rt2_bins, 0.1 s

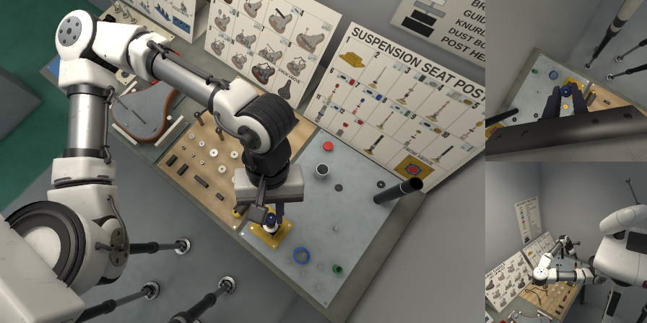R 470 -204 268, -36 -30 -88, -64 77 -1, 20. Base. Camera 423 -233 790, 19 26 -95, 60 -80 -9

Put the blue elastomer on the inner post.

0 128 128 116 128 128 128 255 128 128 128
